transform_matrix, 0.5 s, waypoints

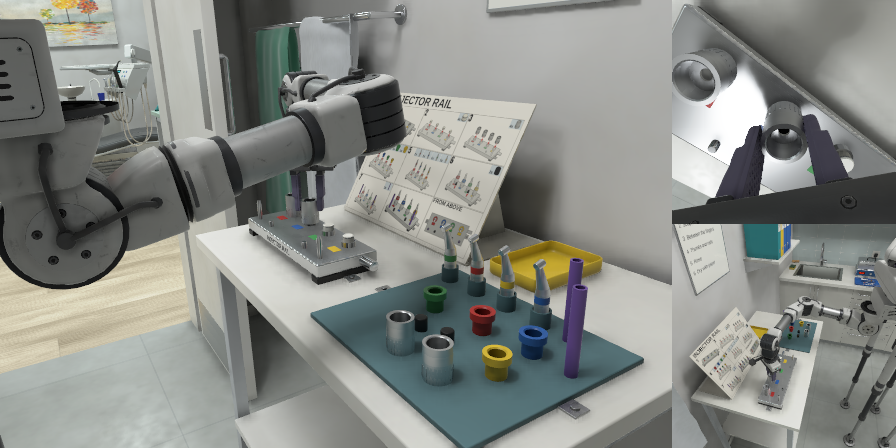R 728 305 70, 0 0 -100, 68 -74 0, 34. Base. Camera 155 -544 370, 57 76 -32, 79 -61 -5
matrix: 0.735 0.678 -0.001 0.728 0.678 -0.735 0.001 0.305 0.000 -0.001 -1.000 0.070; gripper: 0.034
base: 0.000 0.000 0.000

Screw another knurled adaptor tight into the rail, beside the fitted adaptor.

matrix: 0.937 -0.349 0.000 0.728 -0.349 -0.937 0.001 0.305 0.000 -0.001 -1.000 0.069; gripper: 0.026
